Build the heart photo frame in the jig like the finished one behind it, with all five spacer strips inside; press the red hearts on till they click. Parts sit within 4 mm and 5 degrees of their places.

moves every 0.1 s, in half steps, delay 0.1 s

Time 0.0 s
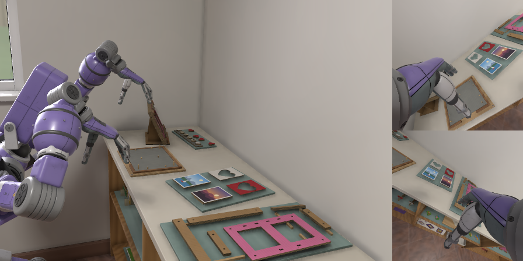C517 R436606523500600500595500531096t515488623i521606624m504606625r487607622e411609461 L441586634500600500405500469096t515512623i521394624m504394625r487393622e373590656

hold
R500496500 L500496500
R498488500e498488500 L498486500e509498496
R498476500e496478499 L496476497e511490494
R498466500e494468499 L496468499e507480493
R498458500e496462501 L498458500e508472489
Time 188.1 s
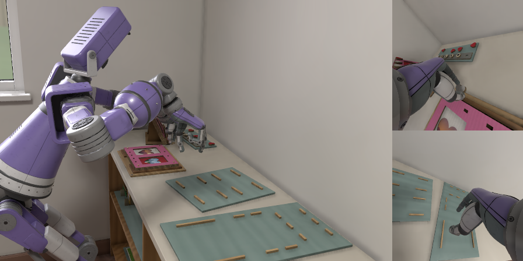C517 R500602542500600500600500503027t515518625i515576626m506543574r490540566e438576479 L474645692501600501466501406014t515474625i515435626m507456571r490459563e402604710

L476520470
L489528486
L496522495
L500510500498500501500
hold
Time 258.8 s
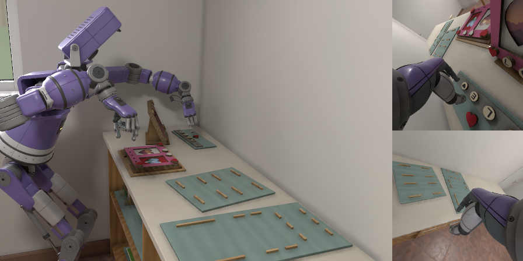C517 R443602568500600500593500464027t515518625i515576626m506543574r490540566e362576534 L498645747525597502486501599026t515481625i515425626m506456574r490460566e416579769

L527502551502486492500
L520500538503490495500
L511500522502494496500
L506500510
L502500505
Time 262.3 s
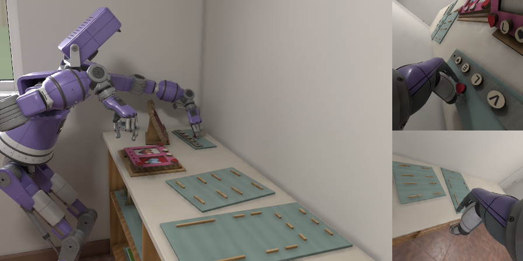C517 R443602568500600500593500464027t515518625i515576626m506543574r490540566e362576534 L504659760523597507474499597022t516479625i515428625m506456574r490460566e424592759

Lt499494499i500505500
Lt499493499i500505500
L501502498t500493499i500505500
Lt500498500i500501500
Lm500500499r500500499
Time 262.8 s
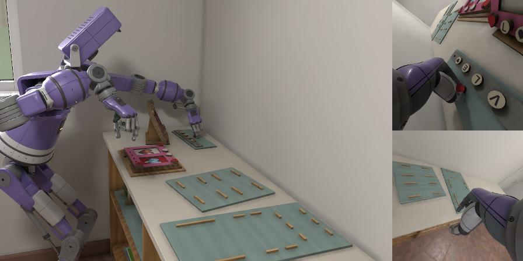C517 R443602568500600500593500464027t515518625i515576626m506543574r490540566e362576534 L504659760523597506475500597016t515475625i515432626m506456574r490460566e424592759

hold
Lr500500498
hold
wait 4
L500480500
L502460496500498500500
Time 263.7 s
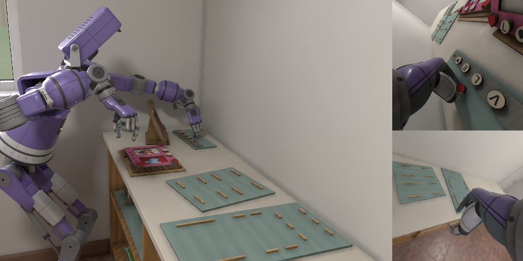C517 R443602568500600500593500464027t515518625i515576626m506543574r490540566e362576534 L504658760523597506475500597017t514476625i515432626m506456573r490460564e424592759

L505446482500488500500t501499499m500500499
L508448461500476500500
L513458439500468500500
L516474425500464500500t500498500
L517490423498464499500
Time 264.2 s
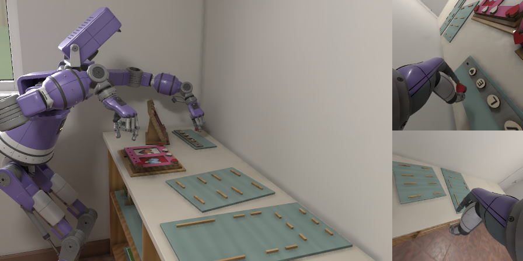C517 R443601568500600500593500464027t515518625i515576626m506543574r490540566e362576534 L506646750521597511457499590017t515476624i515432626m506456573r490460564e418584767

L518496421498462499500e507470495
L515498424500462500500e520460484
L510498423500462500500e524454477
L506500428498464499500e523460474
L498502428498464499500e524470472
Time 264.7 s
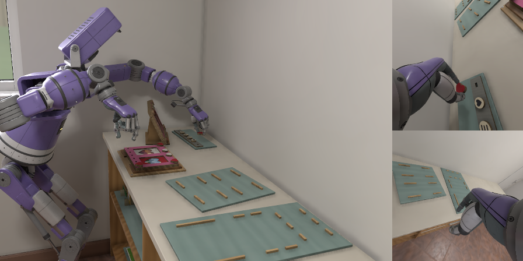C517 R443602568500600500593500464027t515518625i515576626m506543574r490540566e362577534 L510645730517597518428499570017t515476625i515432626m506456573r490460564e420574765

L492500432500464500500e521488475
L488500434500462500500e522500476
L485500437498462499500
L480498437498462499500
L475498443500462500500
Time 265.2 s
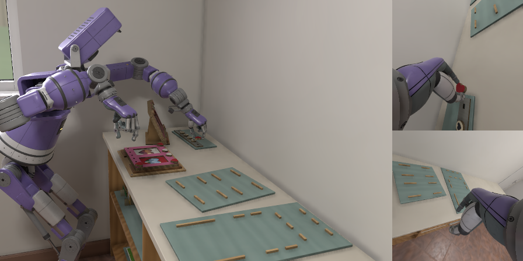C517 R443602568500600500593500464027t515518625i515576626m506543574r490540566e362577534 L506645711510597522409500542017t515476625i515432626m506456573r490460564e426571758

L469500444500462500500
L467500448500464500500
L462500445500462500500e529498456
Re498498499 L460500448500462500500e528494454
L461500451500464500500e526498453
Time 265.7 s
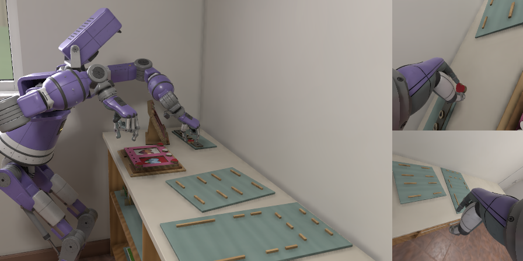C517 R443602568500600500593500464027t515518625i515576626m506543574r490540566e363577534 L497645696502597525400500508017t515476625i515432626m506456573r490460564e433571748

Re497496501 L461500451500464500500e526498448
L455504453499464502500
L453498453500462500500
L449504460502464501500
L445500463500464500500e516500450
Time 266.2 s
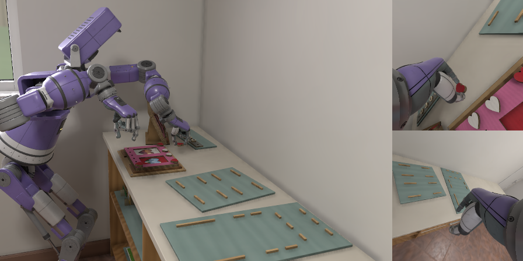C517 R443602568500600500593500464027t515518625i515576626m506543574r490540566e362576534 L484645684494597524404501474017t515476625i515432626m506456573r490460564e439571735

L442500468500462500500e514494450
L439500473500462500500e511496456
L436500479501464503500e509504464
L433500486501464503500e506492464
L431500489499464502500e503476465
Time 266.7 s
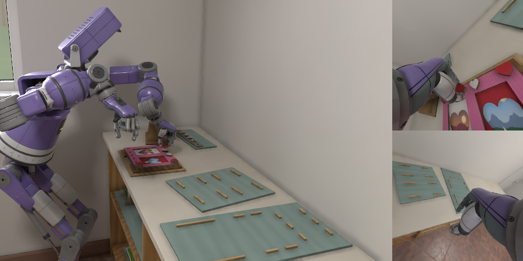C517 R443602568500600500593500464027t515518625i515576626m506543574r490540566e362576534 L467645677486597520418500442017t515476625i515432626m506456573r490460564e443571723

L429500495500464500500e501470469
L427500501500464500500e501476473
L427500503499466502500
L430500503501468503500
L439502503501472503500
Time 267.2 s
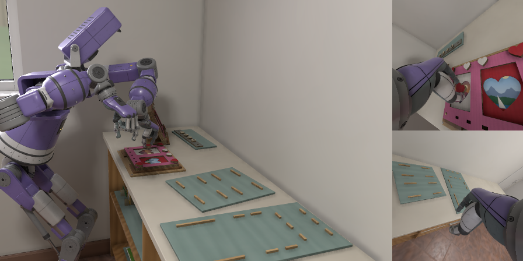C517 R443601568500600500593500464027t515518625i515576626m506543574r490540566e362576534 L447645676481597514441500419017t515476625i515432626m506456573r490460564e443566716

L446500502500476500500
L453500502500482500500e500490488
L463500500499486502500e499478486
L481500501499492502500e497484489
hold
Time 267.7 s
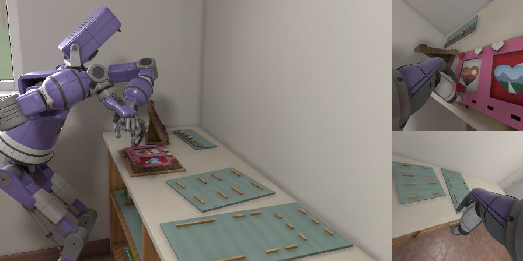C517 R443601568500600500593500464027t515518625i515576626m506543574r490540566e362576534 L435645676478597510457500410017t515476625i515432626m506456573r490460564e443566713

L500500500
hold
B500500501
B499498510
B497494527
B495491544
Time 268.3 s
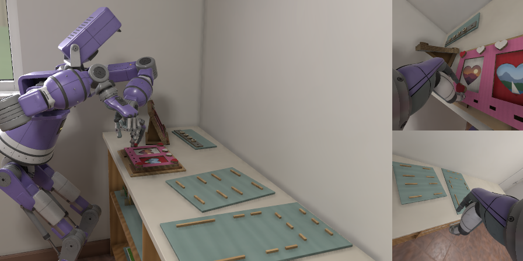C517 R445601570500600500594500466027t515518625i515576626m506543574r490540566e363576534 L434645678478597510459500409017t515476625i515432626m506456573r490460564e442565714

B494488556
B494487560
B494488556
B495491547
B497494533
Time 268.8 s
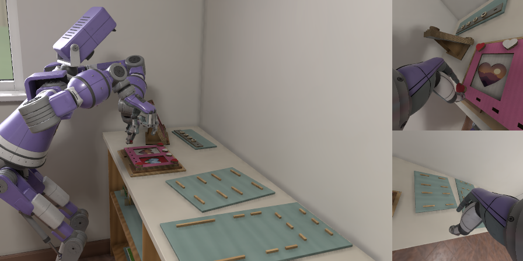C517 R459602585500600500599500486027t515518625i515576626m506543574r490540566e385576534 L425645689476597505479500402017t515476625i515432626m506456573r490460564e427565726

B499498513
hold
hold
hold
hold
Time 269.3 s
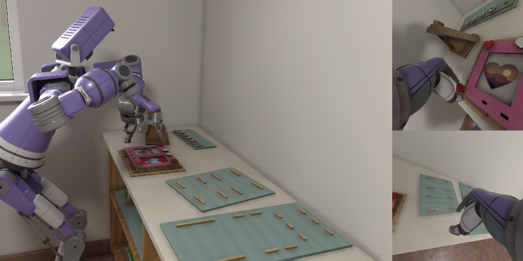C517 R461601589500600500599500489027t515518625i515576626m506543574r490540566e392576535 L423645691476597504483500402017t515476625i515432626m506456573r490460564e422565729

hold
L500510500
L501520499
L501522499
L501518499
L501512501
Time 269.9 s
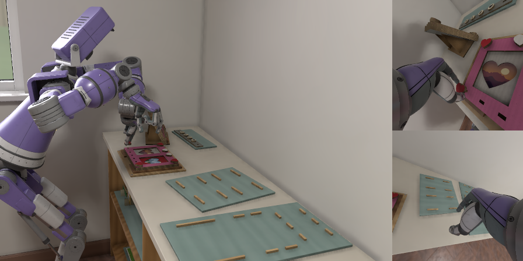C517 R461602589500600500599500489027t515518625i515576626m506543574r490540566e391576535 L424648691476597504483500402017t515476625i515432626m506456573r490460564e423567728

L500506500
L500502500500498500500
hold
hold
hold
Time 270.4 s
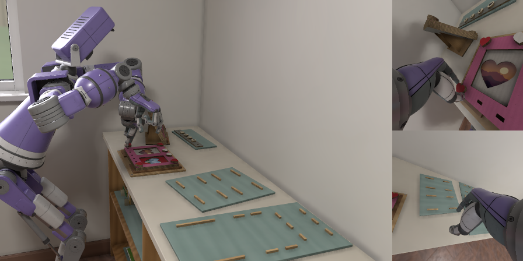C517 R461602589500600500599500489027t515518625i515576626m506543574r490540566e391576535 L424650691476597504484500401017t515476625i515432626m506456573r490460564e423568728

hold
L501502499501504501500
L501502496503506503500
L501504496
L501506499
L500506500
L500506500
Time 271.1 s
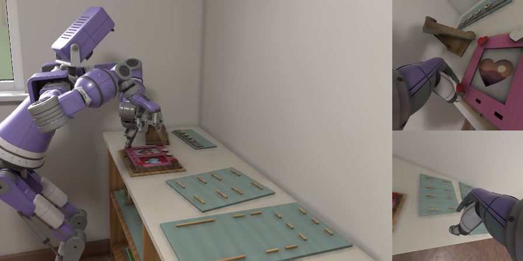C517 R461602589500600500599500489027t515518625i515576626m506543574r490540566e391576535 L424651691475597506481501402017t515476625i515432626m506456573r490460564e424569726

L500506500
L500506500
hold
hold
hold
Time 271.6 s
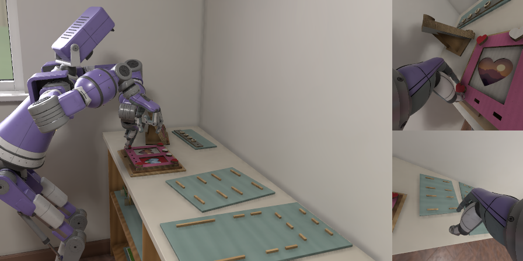C517 R461602589500600500599500489027t515518625i515576626m506543574r490540566e391576535 L424653691475597506481501402017t515476624i515432626m506456573r490460564e424570726

hold
hold
Lt500499500i500501500
L500502500t501500500i500501500
Lt500501500i500499500
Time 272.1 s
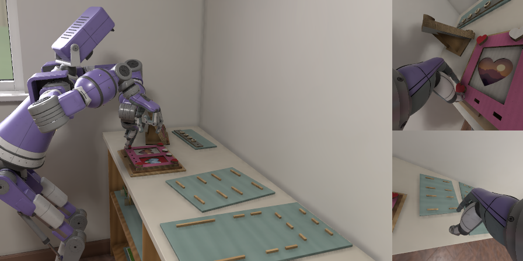C517 R461602589500600500599500489027t515518625i515576626m506543574r490540566e391576535 L424653691475597506481501402017t515476625i515431626m506456573r490460564e424570726

L500502500t500502500i500498500
Lt500503500i500497500
Lt500504500i500495500
Lt500504500i500495500m500500501r500500501
hold
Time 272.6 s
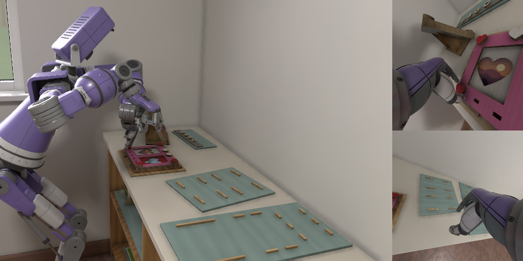C517 R461602589500600500599500489027t515518625i515576626m506543574r490540566e391576535 L424653691475597506481501402023t515480625i515427626m506456573r490460564e424570726

Lm500500501r500500502
L500496500m500500501
L500484500
L500470500
L500464500
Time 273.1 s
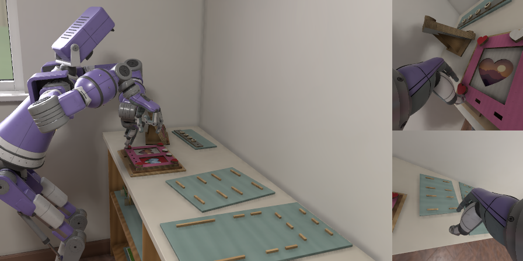C517 R461602589500600500599500489027t515518625i515576626m506543574r490540566e391576535 L424651691475597506481501402026t515482625i515425626m507456574r490460566e424569726

L500468500
L500482500
L500494500
hold
hold
Le500484489
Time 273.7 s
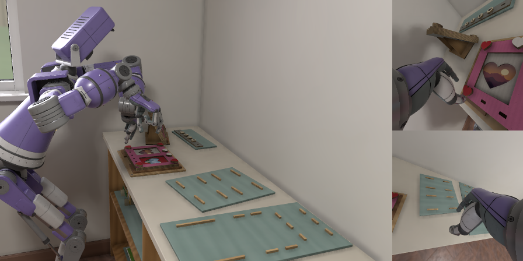C517 R461602589500600500599500489027t515518625i515576626m506543574r490540566e391576535 L424645691475597506481501402026t515482625i515425626m507456574r490460566e423565728

Le498456476
Le495438465
Le494440458
Le491444458
Le492462468
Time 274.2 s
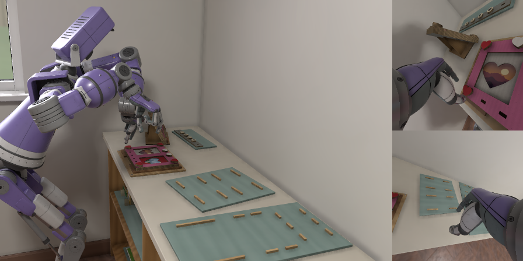C517 R461601589500600500599500489027t515518625i515576626m506543574r490540566e391576535 L424645691475597506481501402026t515482625i515424626m507456574r490460566e422555721

hold
hold
hold
L520500508500502497500t500498499i500504499e502512516
L544500515500504497500m500500499r500500499e503526534
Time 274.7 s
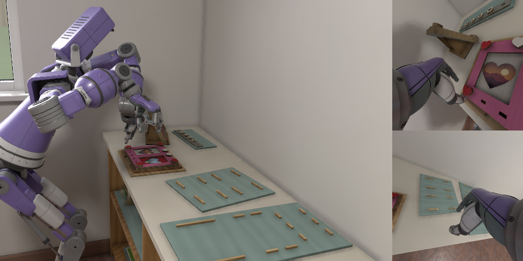C517 R461601589500600500599500489027t515518625i515576626m506543574r490540566e392576535 L425645691475597506481501402026t515482625i515425626m507456574r490460566e421550717

L563500522499506496500t500498500m499500500e503540542
L577500527499506496500m500500499e501534540
L588500530499508496500e499532535
L595500534498510493500r500500499e500526523
L600500535498512493500i500499500m500500501r500500501e500522517
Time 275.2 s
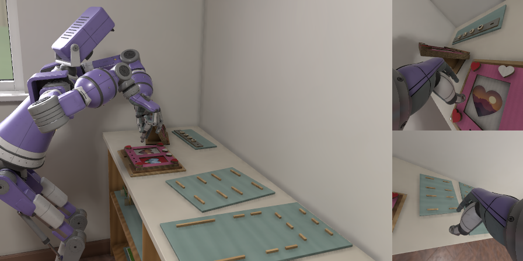C517 R461602589500600500599500489027t515518625i515576626m506543574r490540566e391576535 L445645698478597506475501403022t515479624i515428625m506456573r490460565e421558726

L600500535497512492500e500526517
L598500540498512490500e500528517
L594500547498512490500e500530520
Re503502500 L586498561497514492500e493528530
L572500572497514492500
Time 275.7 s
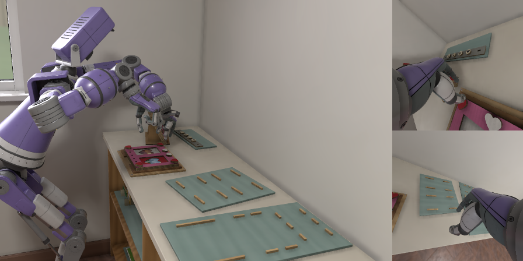C517 R461602589500600500599500489027t515518625i515576626m506543574r490540566e391576535 L471645709485599506465501407023t515479624i515427625m506456574r490460566e422566731

L555498587496512490500
L538500596496512490500
L524500604497514492500e463498564
L512500606497514492500e457490564
L504498605496512493500
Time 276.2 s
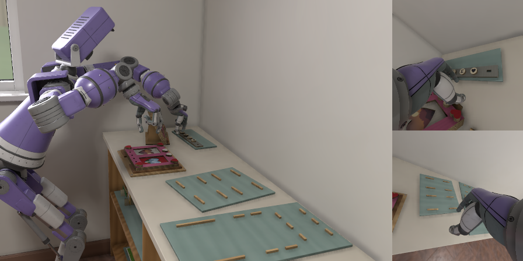C517 R461601589500600500599500489027t515518625i515576626m506543574r490540566e391576535 L484645734493600504453500412023t515479624i515427625m506456574r490460566e416569744

L502498602496510493500
L502500602497508494500
L501500593497508494500e465502539
L503498578499508496500
L501498568499506496500
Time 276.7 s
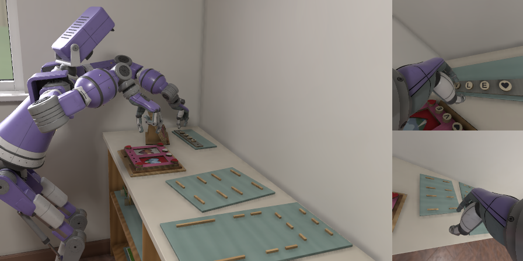C517 R461602589500600500599500489027t515518625i515576626m506543574r490540566e391576535 L485645761498600501446500416023t515479624i515427625m506456574r490460566e405569758

L501500551499504496500
L501500540
L500500523500502500500
L502500507
hold
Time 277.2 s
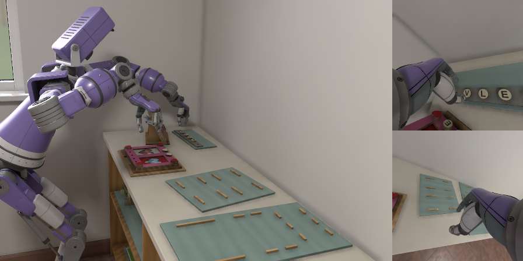C517 R461602589500600500599500489027t515518625i515576626m506543574r490540566e391576535 L485645772500600500443500418023t515479624i515427625m506456574r490460566e400571763

hold
L500500500
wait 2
L500508500501490501500
L501518499503478506500
L501526496503472508500
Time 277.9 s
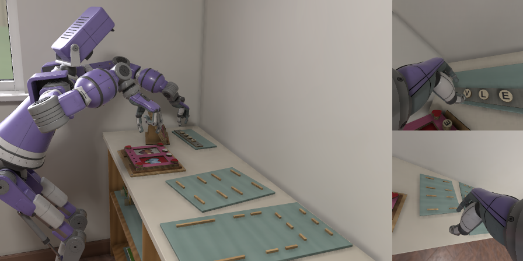C517 R461601589500600500599500489027t515518625i515576626m506543574r490540566e392576535 L485646772499600501447500415023t515479624i515427625m506456574r490460566e401571762

L501528496504470507500
L500534497504474507500
L501536499503482506500
L500534500501490504500e519520477
L500528500501496501500e511512486
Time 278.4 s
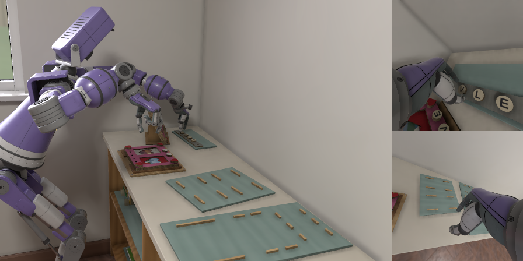C517 R461602589500600500599500489027t515518625i515576626m506543574r490540566e392576535 L485655771492600502467500405023t515479624i515427625m506456574r490460566e410578754

L500516500
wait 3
Lt500499500
Lt500497500i500501500
Lt500495500i500504500
hold
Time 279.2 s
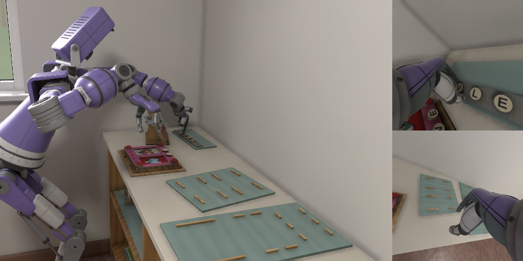C517 R461602589500600500599500489027t515518625i515576626m506543574r490540566e391576535 L485657771492600503468500405021t515478624i515428625m506456574r490460566e411579752

Lt500495500i500504500
Lt500495500i500504500
hold
Lt501495500i500504500
Lt501495500i500504500
Lt501498499i499500500
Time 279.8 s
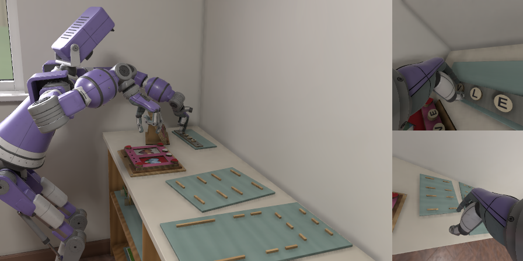C517 R461602589500600500599500489027t515518625i515576626m506543574r490540566e391576535 L485657771492600503468500405013t515473625i515434625m506456574r490460566e411579752

Lt500497499i500502500m500500499r500500499
Li500502499m500500498r500500498
Lt500496499i501504499m500500497r500500497
hold
hold
